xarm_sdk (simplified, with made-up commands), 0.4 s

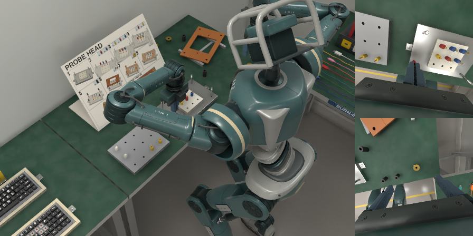R 301 -340 140, 1 0 -100, 0 -100 0, 110. L 346 106 90, -1 0 -100, 0 -100 0, 3. Base. Camera -385 871 1357, 43 -45 -78, -74 -68 -1
right.set_servo_cartesian([301.4, -339.9, 140.1, -179.8, -0.3, -0.1])
right.set_gripper_position(850)
left.set_servo_cartesian([345.9, 105.8, 90.3, -179.8, 0.5, 0.1])
left.set_gripper_position(25)
base.move(0.0, 0.0, 0.0)

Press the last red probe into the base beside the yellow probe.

right.set_servo_cartesian([301.3, -340.2, 140.2, -179.7, -0.3, -0.1])
left.set_servo_cartesian([340.5, 37.4, 85.3, -179.8, 0.4, 0.1])
left.set_gripper_position(2)
base.move(-0.2, 0.1, 0.0)
